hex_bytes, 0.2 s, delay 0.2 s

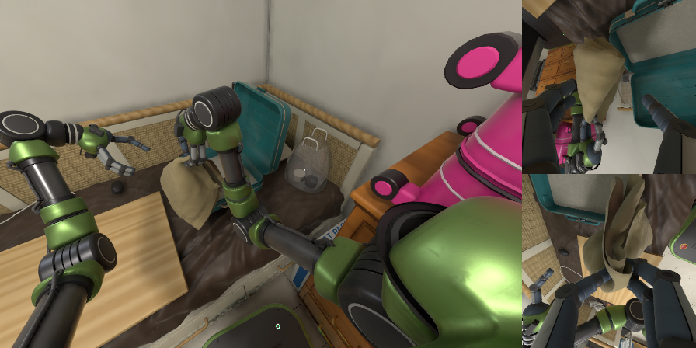R -221 335 416, -38 92 8, 66 33 -68, 2, tips 0 -2 142, 12 20 144, -12 14 148. L -408 366 447, 74 67 3, -1 -3 100, 95, tips 0 57 146, 12 -55 147, -12 -55 146. Base. Head -24 44. Camera 725, 0 70 72, 100 0 0

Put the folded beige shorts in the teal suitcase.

800800800800800800FFF8008008008008008008008008008008008008008008003ED800800800800800800800800800800800800800800
